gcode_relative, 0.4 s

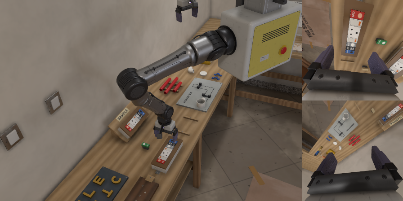R 444 68 630, 0 0 -100, 0 100 0, 94. L 132 433 164, 0 0 -100, 85 53 0, 94. Base. Camera -789 943 1208, 72 -35 -60, -49 -86 -9

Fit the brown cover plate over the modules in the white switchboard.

M2
